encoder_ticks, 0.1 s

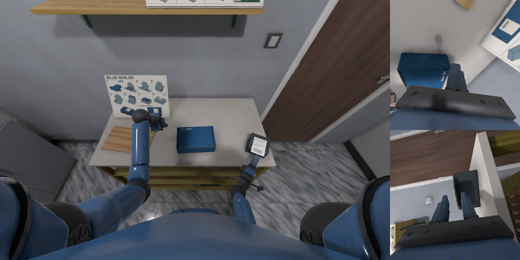R joints 0 -24 91 -116 -43 34, 427 -348 875, 80 -60 0, 0 0 -100, 31. L joints 4 16 97 19 -89 -84, 617 185 940, 42 -29 -86, 90 18 38, 0. Torso joints 713. Base. Head 0 55. Camera 102 0 1628, 57 0 -82, 0 -100 0
2043,1780,3087,725,1564,2434,31,2097,2236,3151,2260,1041,1098,0,713,0,0,2048,2048,2674

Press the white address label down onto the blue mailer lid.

2068,1806,3071,714,1589,2437,31,2097,2236,3150,2260,1041,1098,0,713,0,0,2048,2049,2674
